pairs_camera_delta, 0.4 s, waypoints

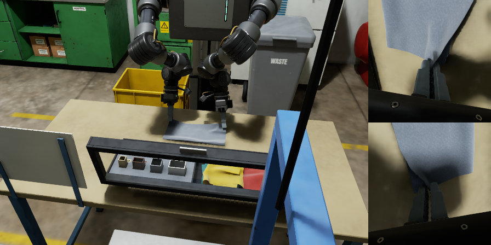R -64 -20 1451, -4 98 17, -15 16 -97, 6. L 183 12 1408, 11 98 15, 23 -17 96, 3. Base. Camera 884, 0 -80 -60

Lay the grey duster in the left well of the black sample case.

R: position x=+1 y=-6 z=+3 rotation rx=+0.4 ry=+0.0 rz=+0.0 grip=+18 | L: position x=+1 y=-8 z=+5 rotation rx=+0.5 ry=+0.1 rz=+0.1 grip=+23 | base forward=+0 left=+0 turn_left=+0.0
